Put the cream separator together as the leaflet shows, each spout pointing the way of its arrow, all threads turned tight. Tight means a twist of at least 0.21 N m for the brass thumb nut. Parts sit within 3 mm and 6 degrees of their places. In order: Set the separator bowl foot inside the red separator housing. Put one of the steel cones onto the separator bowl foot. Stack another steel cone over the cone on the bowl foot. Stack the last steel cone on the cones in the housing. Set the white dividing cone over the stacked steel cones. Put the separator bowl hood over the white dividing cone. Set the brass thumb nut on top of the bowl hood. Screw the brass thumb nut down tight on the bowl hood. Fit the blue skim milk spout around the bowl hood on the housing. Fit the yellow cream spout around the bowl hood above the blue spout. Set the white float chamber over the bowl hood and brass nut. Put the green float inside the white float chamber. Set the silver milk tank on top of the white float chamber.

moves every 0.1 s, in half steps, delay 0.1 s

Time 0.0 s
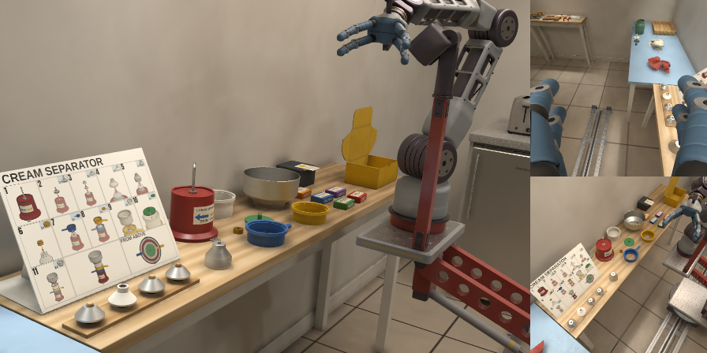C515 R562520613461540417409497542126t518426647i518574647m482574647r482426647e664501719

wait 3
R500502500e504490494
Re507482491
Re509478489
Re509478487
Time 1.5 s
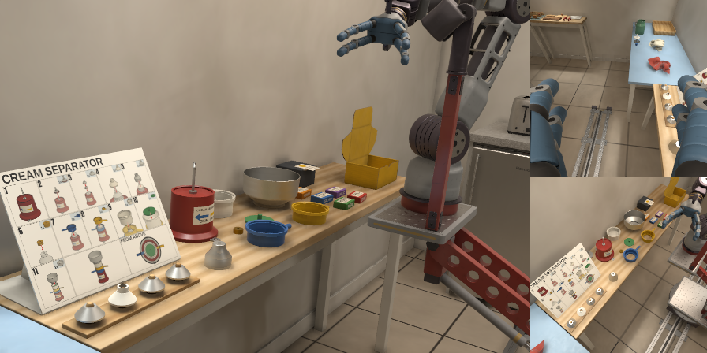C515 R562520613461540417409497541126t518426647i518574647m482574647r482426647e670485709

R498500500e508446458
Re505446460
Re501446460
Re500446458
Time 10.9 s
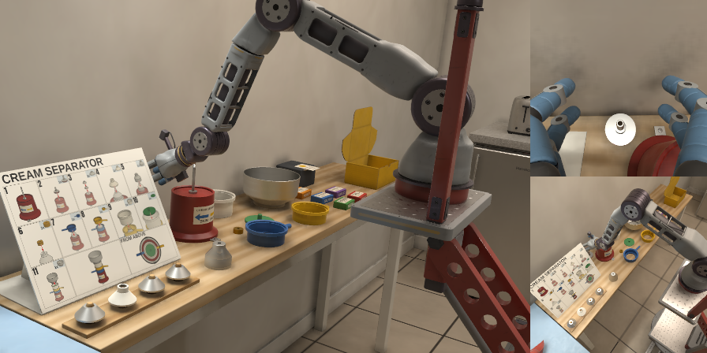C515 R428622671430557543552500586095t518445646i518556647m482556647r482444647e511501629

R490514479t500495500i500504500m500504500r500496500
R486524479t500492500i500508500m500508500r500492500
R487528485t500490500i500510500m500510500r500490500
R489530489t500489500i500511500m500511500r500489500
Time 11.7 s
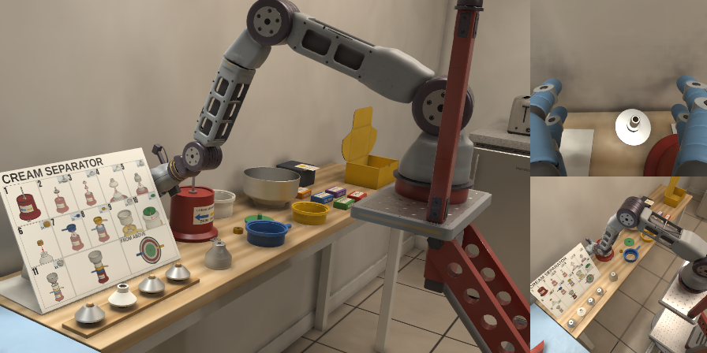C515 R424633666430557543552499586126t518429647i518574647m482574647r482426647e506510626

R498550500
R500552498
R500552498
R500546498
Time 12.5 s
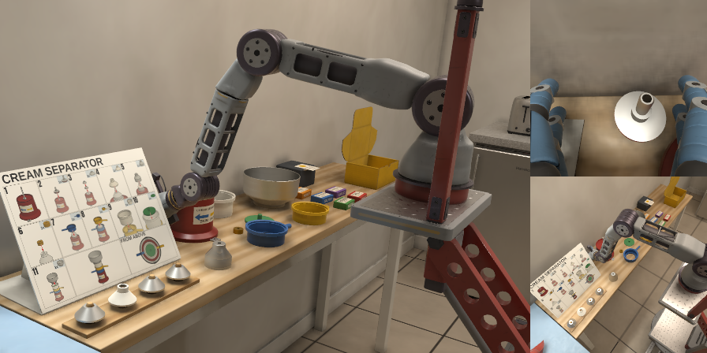C515 R424652666430557543552500586126t518426647i518574647m482574647r482426647e502528628

hold
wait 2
Rt500504500i500496500m500496500r500504500
R498502502t500507500i500493500m500493500r500507500
Rt500510500i500490500m500490500r500510500
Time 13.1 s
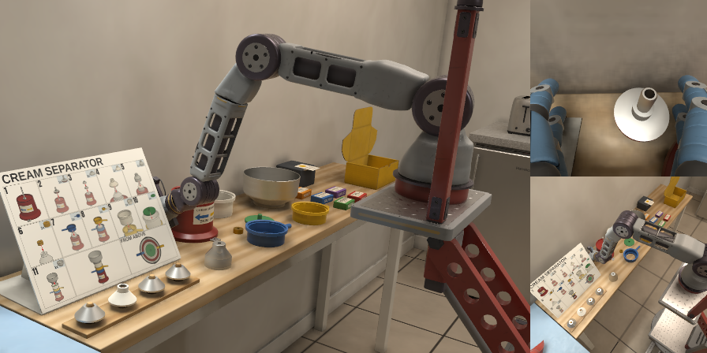C515 R424654666430557543552500586126t518427647i518573647m482573647r482427647e501530628

Rt500510500i500490499m500490499r500510499
Rt500509499i500490499m500503499r500510499
Rt500507499i500490499r500510499
Rt500505500i500490500m500507500r500510500
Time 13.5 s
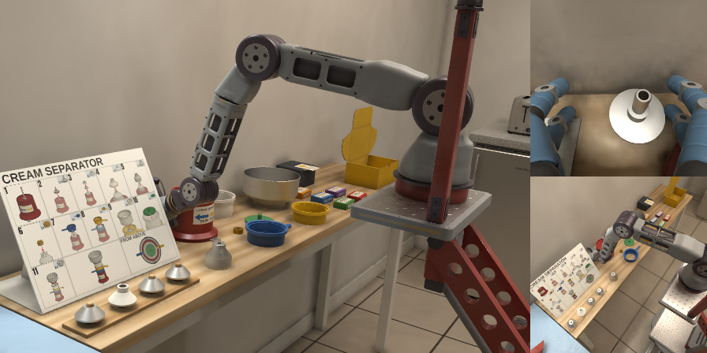C515 R424654666430557543552500586105t518439647i518560647m482563647r482440647e501530628

Rt500506500i500489500r500511500
Rt500507500i500495500r500505500
Rt500507500i500495500r500505500
Rt500506500i500495500r500505500
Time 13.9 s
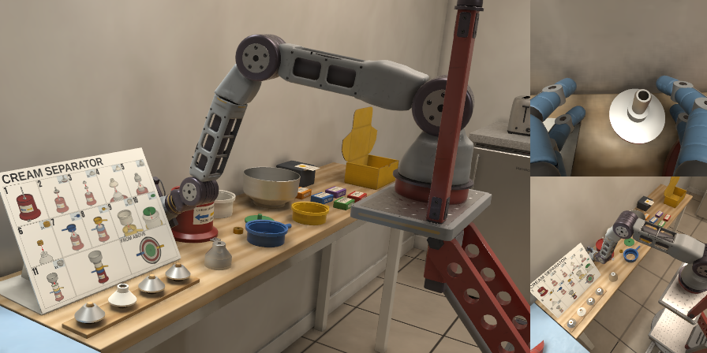C515 R424654666430557543552500586085t518447646i518549647m482571647r482451647e501530628

Rt500505500
Rt500502500i500499500r500501500
Rt500498501i500494500m500491502r500506500
Rt500494500i500499500m500499500r500501500
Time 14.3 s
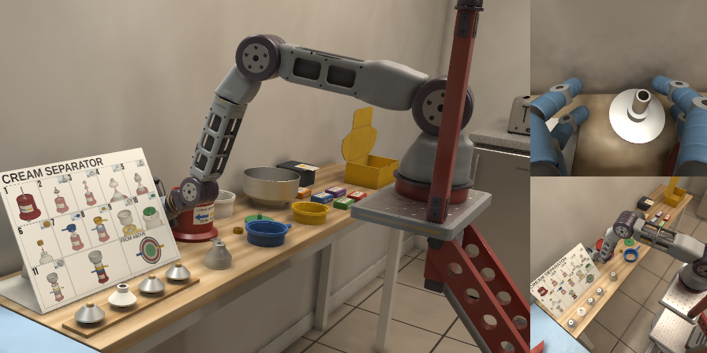C515 R424654666430557543552500586075t518454646i518545647m482571647r482455647e501530628

Rt500499500m500497500
Rt500502500m500496499
Rt500504500m500492499
Rt500503500i500501500m500490499r500499500
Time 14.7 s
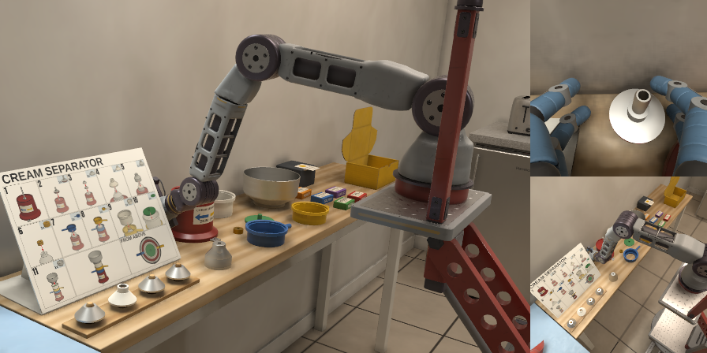C515 R424654666430557543552500586076t518451647i518543647m482565647r482457647e501530628

Rt500503500m500501500
Rm500504500
hold
Rt500498500i500498500m500497500r500502500
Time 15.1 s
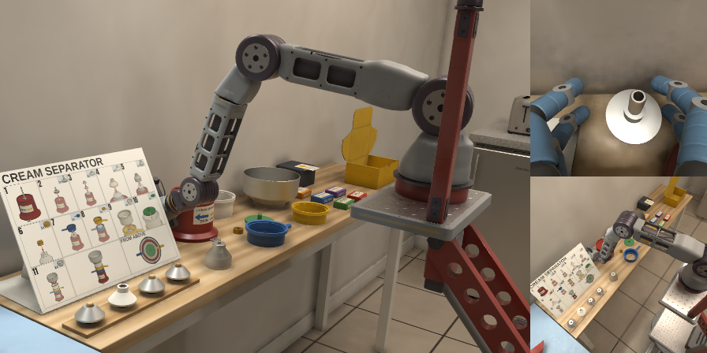C515 R424654666430557543552500586073t518455647i518544647m482562647r482456647e501530628

Rt500503500i500490500m500487502r500510500
Rt500498500i500501500m500499500r500499500
Rt500502500i500503500m500499500r500497500
Rt500502500i500499500m500495500r500501500
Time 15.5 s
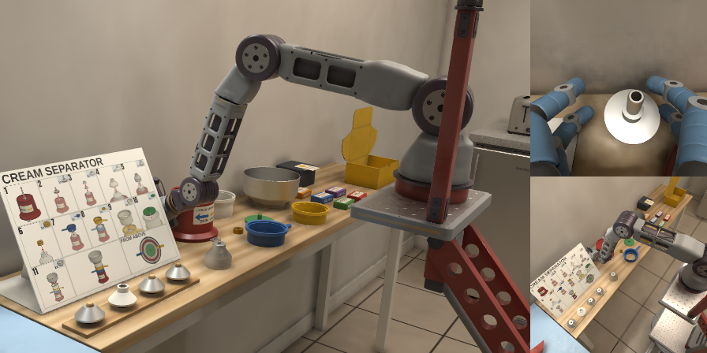C515 R424654666430557543552500586069t518455647i518540647m482557648r482460647e501530628

Rt500509499i500487498m500484500r500513498
Rt500499500i500502500m500501499r500498500
Rt500498500m500490499
hold
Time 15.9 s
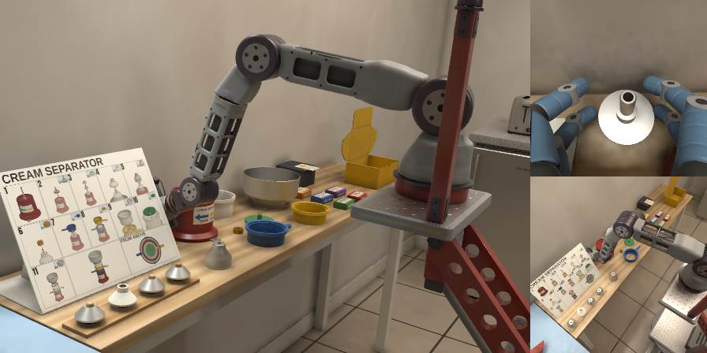C515 R424654666430557543552500586063t518459647i518537646m482551647r482463646e501530628

R502502498i500504500r500496500
R504506498
R504506498t500503500i500496500m500501500r500504500
Rt500505500i500495500r500505500
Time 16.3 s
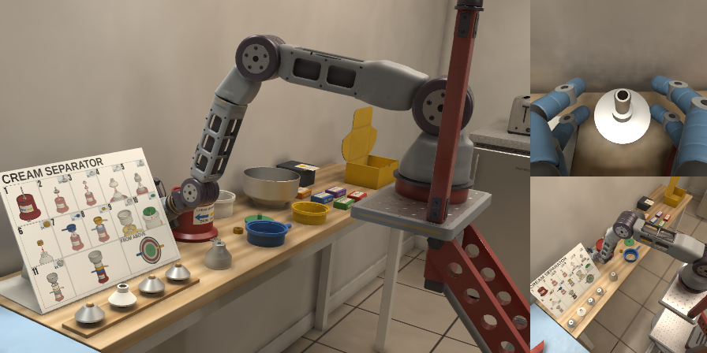C515 R424655666430557543552500586071t518456647i518544647m482544646r482456647e501530628

Rt500505500i500495500
Rt500504500i500496500r500505500
Rt500503500i500495500m500492500r500506500
Rt500507499i500489499m500486499r500511499
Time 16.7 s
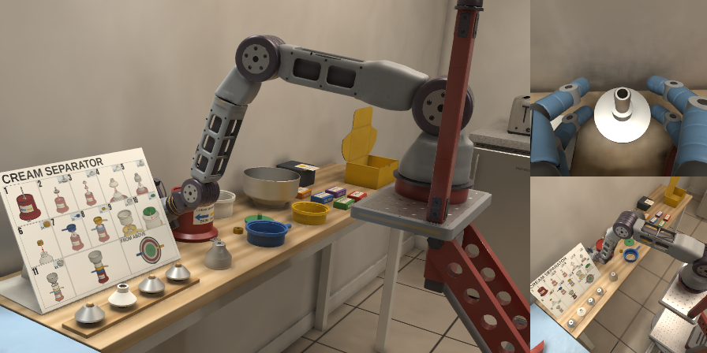C515 R424655666430557542552500586061t518462647i518538647m482546646r482461647e501530628

Rt500510498i500485497m500482498r500515497
Rt500499500i500502500m500495500r500501500
Rm500495500
Rm500494500
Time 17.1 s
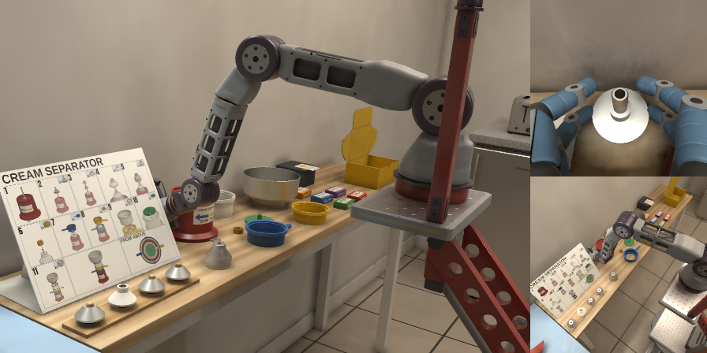C515 R424655666430557542552500586047t518467646i518530646m482541646r482462646e501530628

hold
Rm500493500
Rm500493500r500503500
R500492498m500492500r500504500
R500474496m500492500
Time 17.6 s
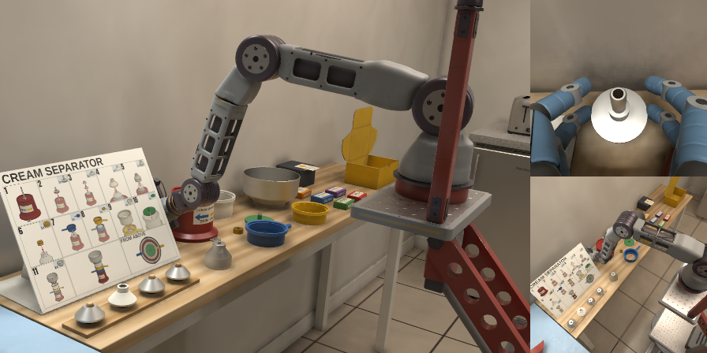C515 R424655666430557542552500586057t518463647i518537646m482539647r482460647e501530628

R500456496r500506499
R502448496m500492499r500507499
R502444498
R500442500r500508499
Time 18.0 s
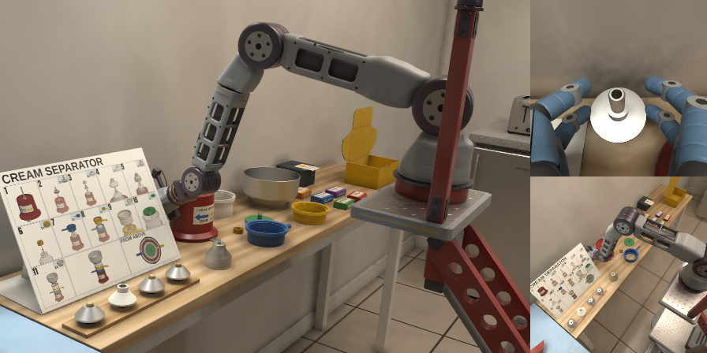C515 R425646665430557542552500586057t518463647i518537646m482538647r482460647e502523627

R500440502m500492499r500509499
R502440504r500510499
R506442504
R510442505r500511499
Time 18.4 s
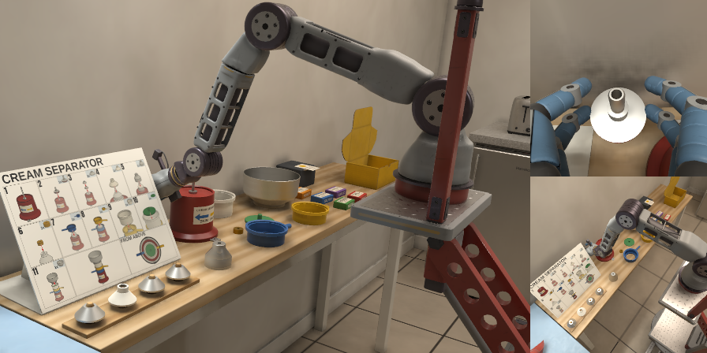C515 R425633665430557542552500586057t518463647i518537646m482538647r482460647e505512626

R517440507m500491499
R525434512r500512498
R533430517r500512498
R539424517r500513498
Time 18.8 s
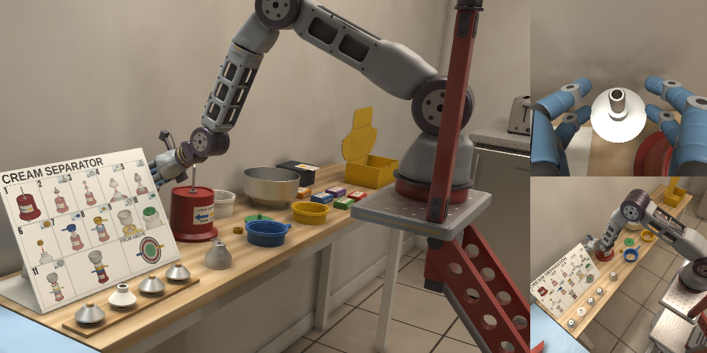C515 R429620667430557543552500586057t518463647i518537646m482538647r482460647e510500626

R547422518m500490498
R553420517m500489498r500513498
R565428514
R581444513r500514498
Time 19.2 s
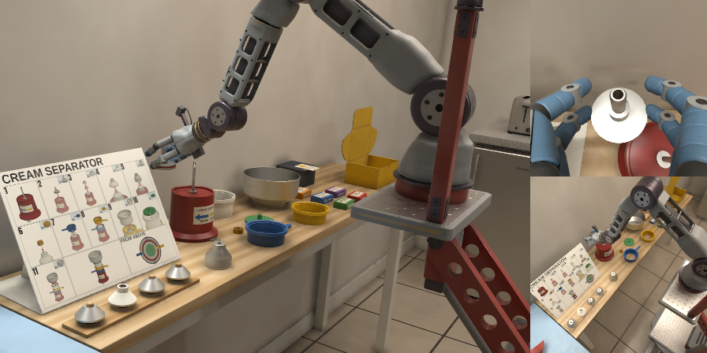C515 R440603671430557542552500586057t518463647i518537646m482539647r482461646e521484627

R595468512m500488498
R602492507
R594508502m500487498r500515498
R576512500
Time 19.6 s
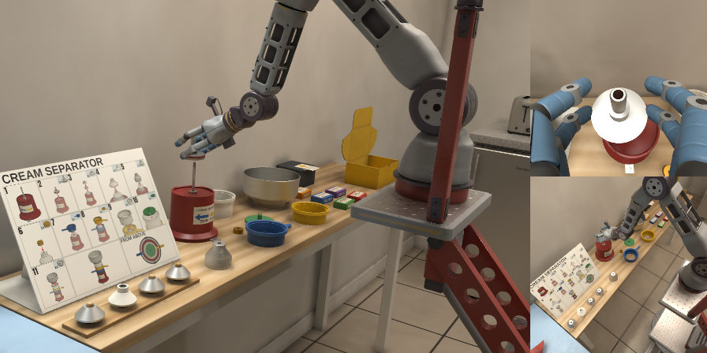C515 R460598673430557542552500586057t518463647i518537646m482539647r482461646e532473630

R550508500m500486498
R524502498r500515498
Rr500516498
Rm500485498
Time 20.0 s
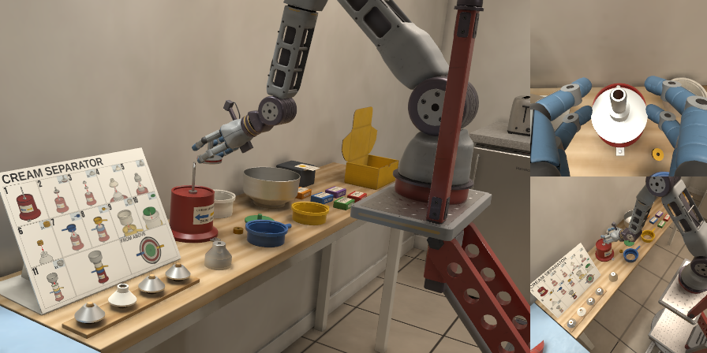C515 R469599672430557542552500586058t518463647i518537646m482539647r482461646e535472633

hold
R490502505
R472504518498500500500m500484498r500517498
R456504526498500498500
R451504528m500483498
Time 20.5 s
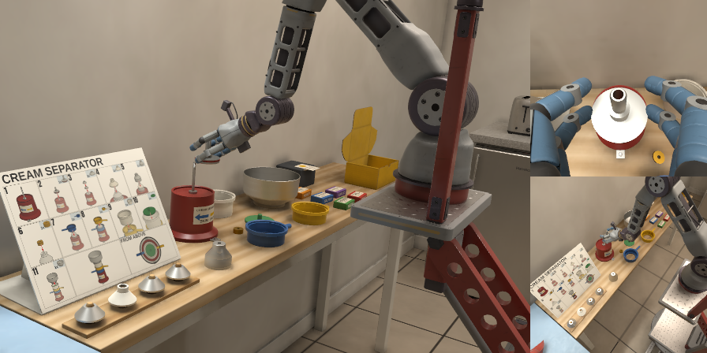C515 R466600674430558542552500586058t518463647i518537646m482539647r482462647e534473633

R460504521498500498500
R481502512r500518497
R496504504m500482497
R500516500
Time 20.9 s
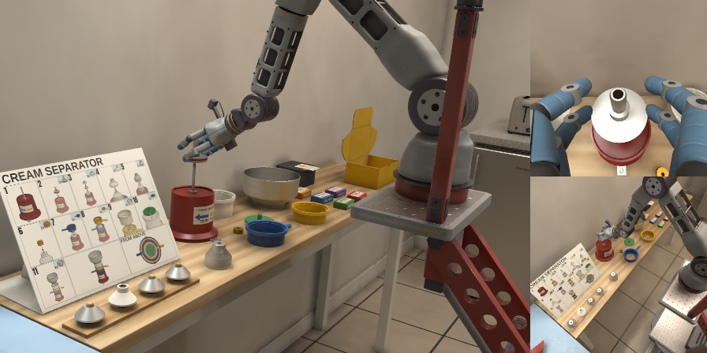C515 R458601678431559542552500586058t518463647i518537646m482539647r482462647e532475634

R500532500
R500544500m500481497
R500552500r500519497
R500556500r500519496
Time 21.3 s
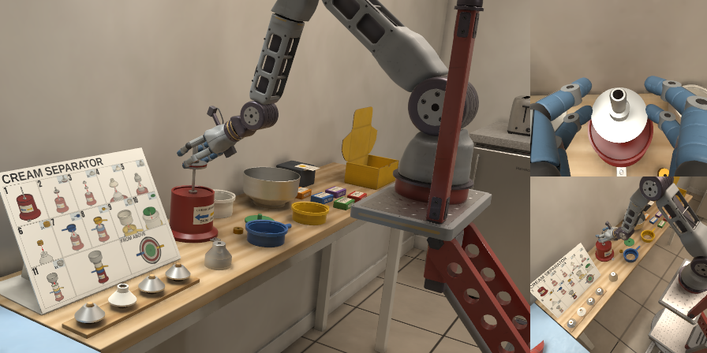C515 R458607679431559541552500586058t518463647i518537646m482539647r482462647e529480636

R500558500m500480496
R500554500
R500544500r500520496
R502530500
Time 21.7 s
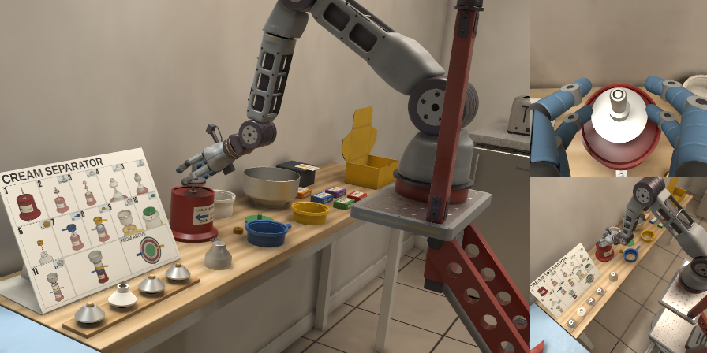C515 R458619679431559541552500586058t518463647i518537646m482539647r482462647e523490640

R502518500m500479496
R500508500
Rr500521496
hold
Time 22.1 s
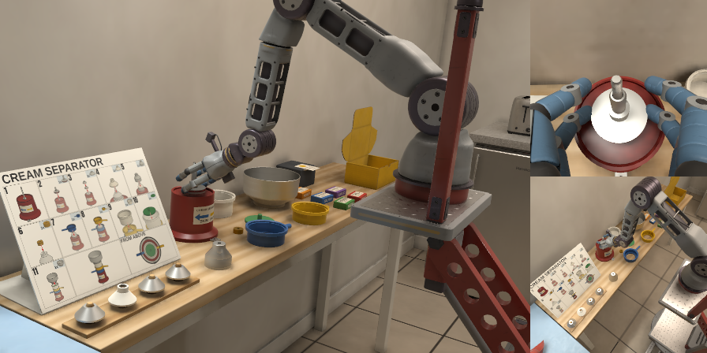C515 R458623679431559542552500586058t518463647i518537646m482539647r482462647e521494641

Rm500478496
Rt500496500i500504500m500482497r500518496
Rt500493500i500507500m500486498r500514497
Rt500492500i500509500m500489498r500510498
Rt500494500m500490498r500509498
Rm500492499r500508499
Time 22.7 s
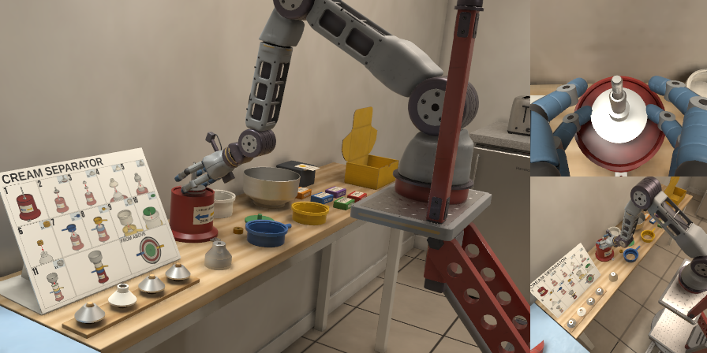C515 R458623679431559542552500586069t518457647i518542647m482539647r482461646e521494641

Rm500493499r500507499
Rm500494499r500506499
Rm500496500r500504500
Rm500497500r500503500
Rm500498500r500502500
Rm500499500r500501500
Rm500500501r500499500
Rm500501500r500499500
Rm500502500r500498500
Rm500502500r500497500
Rm500504500r500496500
Rm500504500r500496500
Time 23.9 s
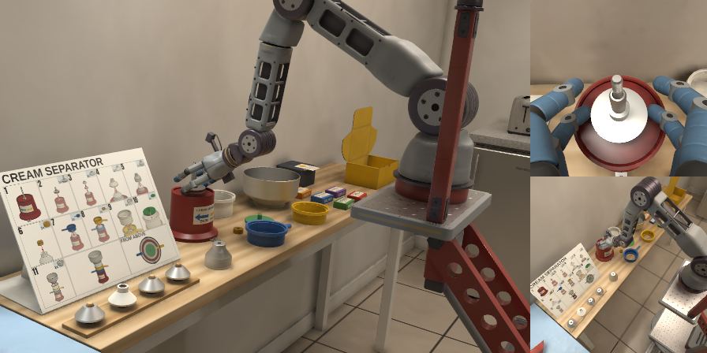C515 R458623679431559541552500586076t518454647i518546646m482542647r482458646e521494641

hold
hold
R515482489
R528466472
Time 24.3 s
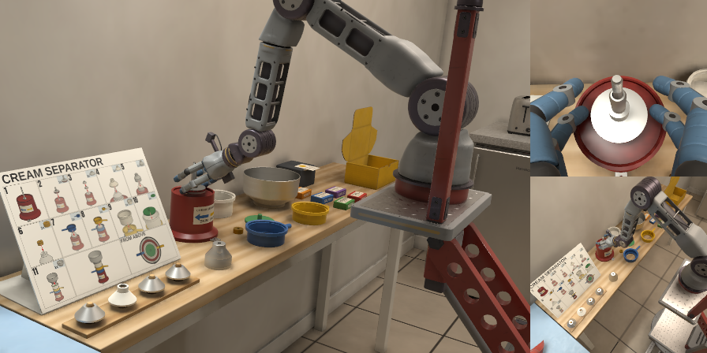C515 R459623678431559541552500586076t518454647i518546647m482545647r482455646e521494641

R537458443500494500500
R531466420500490500500t500502500i500498500m500498500r500502500
R516486403500486500500t500501500
R499510394500482500500t500507500i500490500m500490500r500510500
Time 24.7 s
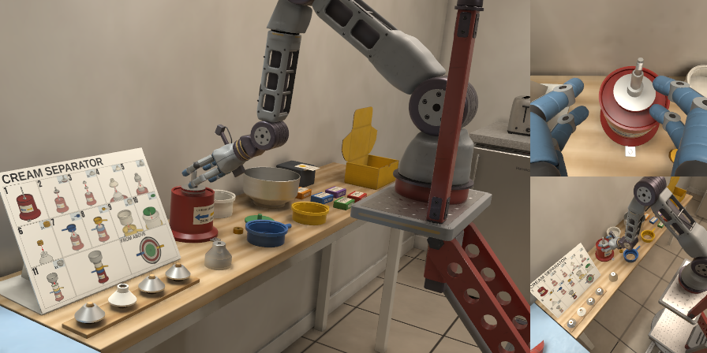C515 R465615665429559538548500588075t518455647i518545646m482545647r482455646e524485635

R489528393500480500500t500501500i500499500m500499500r500502500
R487534393500478500500t500503500i500496500m500496500r500504500
R489538395500478500500t500499500i500502500m500502500r500498500
R493538393500478500500
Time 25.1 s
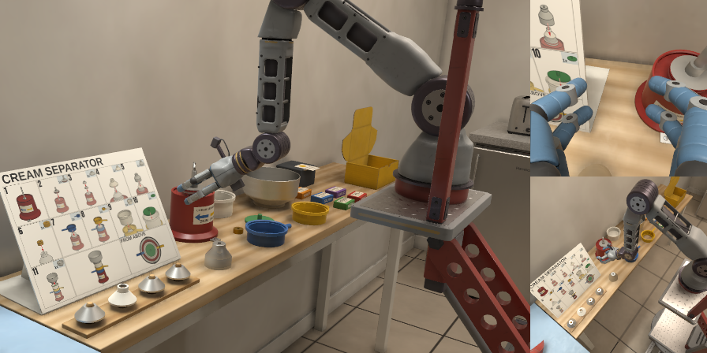C515 R463621642424559527534500594067t518458647i518541647m482540647r482460646e517488625

R497538393500478500500
R501536394500478500500
R507538394500478500500
R511538395500478500500
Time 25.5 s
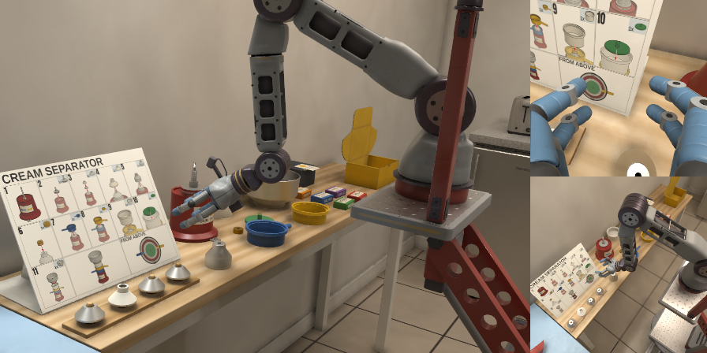C515 R463629619421559515519500598068t518458647i518542647m482541647r482459646e508496612

R517538397498478500500
R518536401498478500500
R519532419500482500500
R515524441500486500500
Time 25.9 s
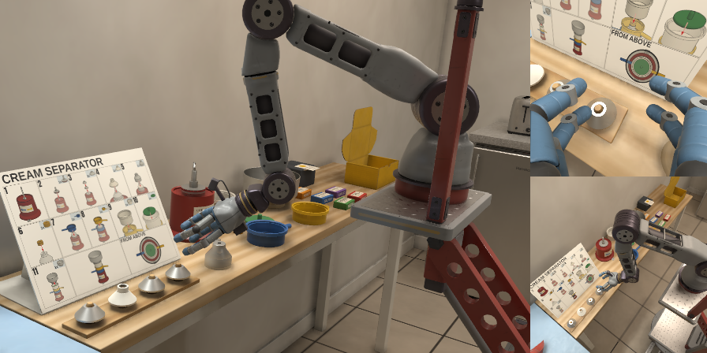C515 R466637597419559503503500600068t518458647i518542647m482541647r482459646e502505598

R509512469
hold
R500500500
hold
R498502500
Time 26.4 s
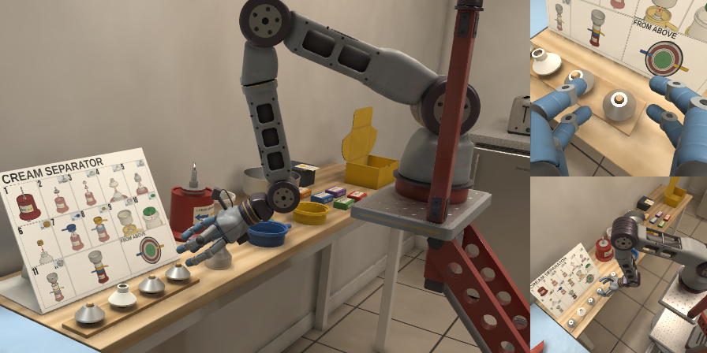C515 R468639591419559499499500600068t518458647i518542647m482541647r482459646e501509592

R488514499
R478526500
R470538499
R470542499
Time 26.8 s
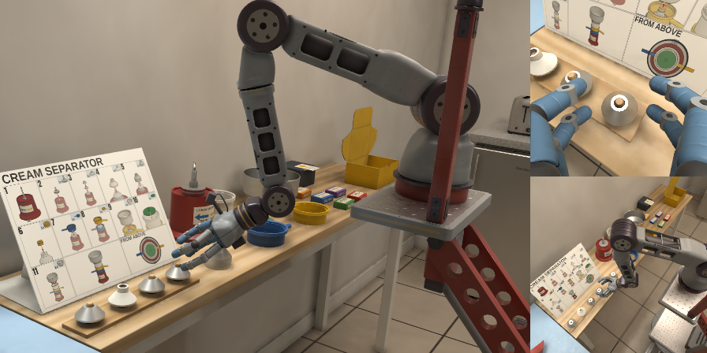C515 R465643591419559499499500600068t518458647i518542647m482541647r482459646e500511592

R478540500
R490532501
R496520500
hold
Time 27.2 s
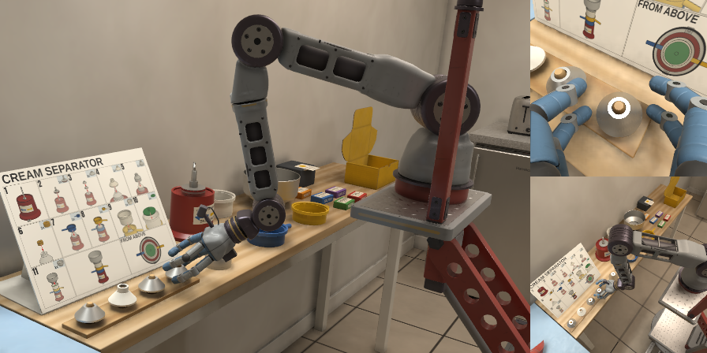C515 R461651591419559499499500600068t518458647i518542647m482541647r482459646e497519592

R500500500
Rt500502500i500498500m500498500r500502500
Rt500505500i500495500m500495500r500505500
Rt500509500
Rt500505500i500495500m500495500r500505500
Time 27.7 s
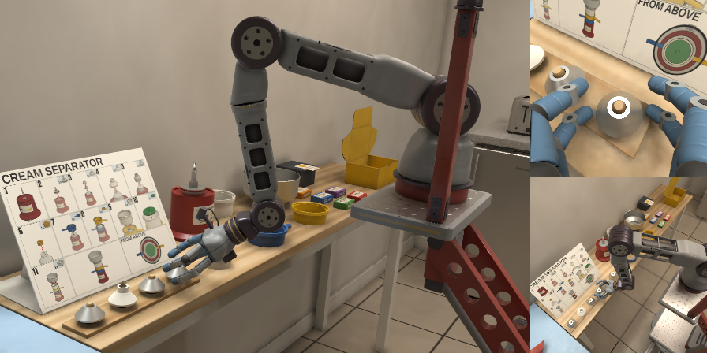C515 R461651591419559499499500600063t518461647i518539647m482539647r482461646e497520592

Rt500505500i500495500m500495500r500505500
Rt500503500i500495500m500495500r500505500
Ri500497500r500503500
Rt500505499i500493499m500492499r500508499
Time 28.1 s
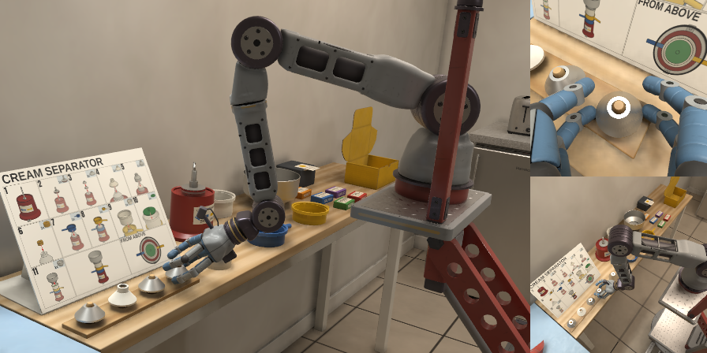C515 R461651591419559499499500600051t518467647i518534647m482535647r482465646e497520592

hold
Rt500506499i500492499m500490498r500511499
Rt500498501i500502501m500497500r500503500
Ri500504501r500503500
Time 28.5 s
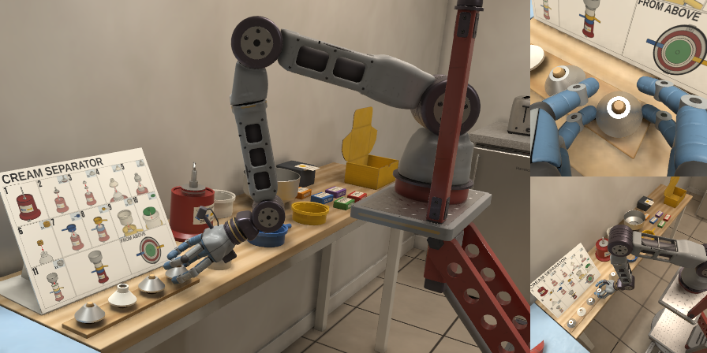C515 R461651591419559499499500600039t518472646i518527646m482534647r482466647e497520592

Rm500496500r500504500
R500496500
R500476502m500494499r500505499
R500450504r500506499
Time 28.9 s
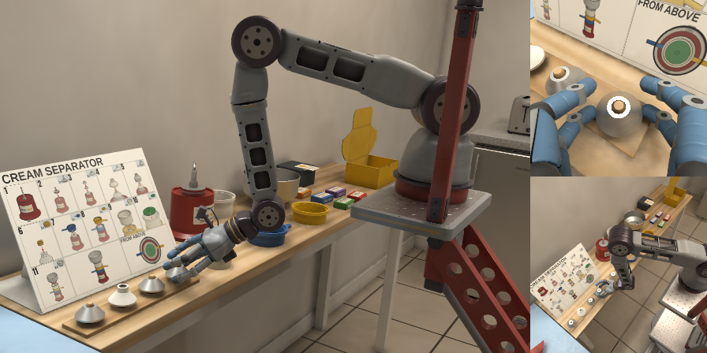C515 R461650591419559499499500600047t518468647i518531647m482535647r482465647e497519592

R497420510500502500500m500493499
R492400519500504500500r500507499
R489396535500508500500m500493499
R486402551500510500500m500492499r500508499
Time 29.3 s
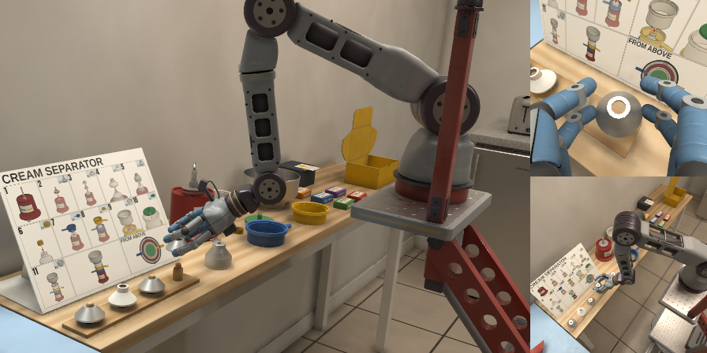C515 R460632594419559501501500600047t518468647i518532647m482535647r482465647e503504594

R482414567500514500500
R479426581500516500500m500491499r500509499
R480440591500518500500
R484450599500520500500r500510499
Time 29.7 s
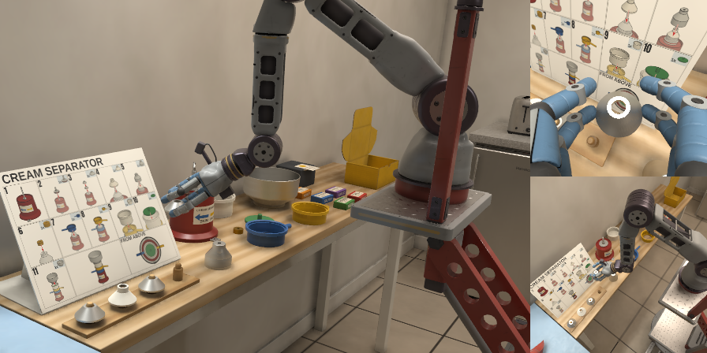C515 R456615610420559509511500599047t518468647i518532647m482534647r482466647e513485602

R487458603500520500500m500490498r500510498
R489462605500520500500
R493464608500520500500m500489498r500511498
R497464606502520500500
